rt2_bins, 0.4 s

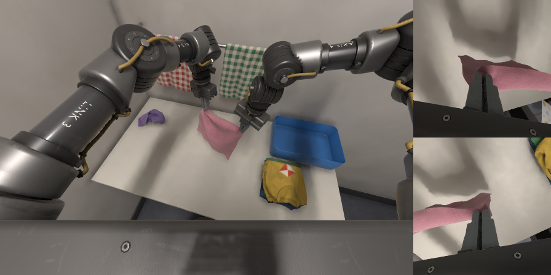R 495 -146 270, 10 10 -99, -67 -72 -14, 3. L 628 4 259, -10 -10 -99, -67 -72 14, 4. Base. Head 0 56. Camera 121 1 759, 56 0 -83, 0 -100 0

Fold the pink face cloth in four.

0 140 115 115 126 127 157 255 125 126 96 128 126 157 252 128 128 128 128 128
